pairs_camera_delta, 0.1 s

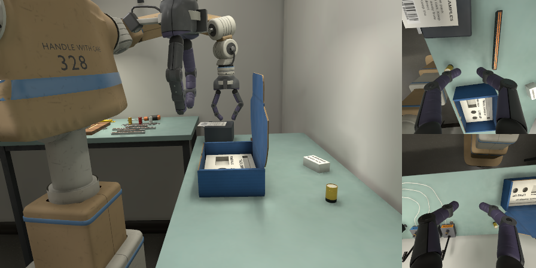R -25 -52 448, 5 97 24, 19 -25 95, 40, tips 0 -28 146, 0 28 146. L 96 -65 1026, 5 97 24, 98 0 -19, 30, tips 0 23 146, 0 -23 147. Base. Camera 320, -5 -97 -24

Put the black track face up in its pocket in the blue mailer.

R: position x=+0 y=+0 z=+0 rotation rx=+0.0 ry=+0.0 rz=-0.1 grip=+1 thumb thumb_x=+0 thumb_y=+0 thumb_z=+0 index index_x=+0 index_y=+0 index_z=+0 | L: position x=+0 y=+0 z=+0 rotation rx=+0.0 ry=+0.0 rz=-0.1 grip=-1 thumb thumb_x=+0 thumb_y=+1 thumb_z=+0 index index_x=+0 index_y=+0 index_z=-1 | base forward=+33 left=+11 turn_left=-3.1
